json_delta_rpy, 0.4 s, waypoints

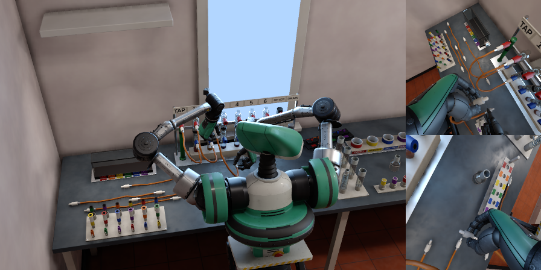R 444 16 121, 2 67 -74, -26 -71 -65, 9, tips 15 34 124, 24 58 125, 6 58 125, -11 42 56, -22 42 51. L 445 124 309, 25 -52 -82, 1 -85 53, 9, tips 13 -30 125, 25 -53 126, 6 -54 125, -10 -43 56, -22 -42 51. Base. Camera -1066 408 1520, 78 -12 -62, -17 -99 -2

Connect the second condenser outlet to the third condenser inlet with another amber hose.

{"right": {"position": {"x": 81.0, "y": 14.2, "z": 4.1}, "rotation": {"roll": -6.7, "pitch": -11.5, "yaw": 7.7}, "grip": 0.00, "thumb": {"thumb_x": 2.2, "thumb_y": 20.3, "thumb_z": -7.5}, "index": {"index_x": -2.2, "index_y": -10.4, "index_z": -3.9}, "middle": {"middle_x": -0.5, "middle_y": -9.6, "middle_z": -4.8}, "ring": {"ring_x": -0.2, "ring_y": 0.2, "ring_z": -0.1}, "little": {"little_x": 0.4, "little_y": 0.0, "little_z": -0.1}}, "left": {"position": {"x": 72.8, "y": -13.4, "z": -69.9}, "rotation": {"roll": 10.5, "pitch": 13.0, "yaw": -3.2}, "grip": 0.00, "thumb": {"thumb_x": 4.5, "thumb_y": -26.1, "thumb_z": -9.0}, "index": {"index_x": -4.2, "index_y": 12.4, "index_z": -5.1}, "middle": {"middle_x": -0.6, "middle_y": 10.4, "middle_z": -5.1}, "ring": {"ring_x": -0.1, "ring_y": -0.2, "ring_z": -0.2}, "little": {"little_x": 0.7, "little_y": 0.9, "little_z": 0.8}}}
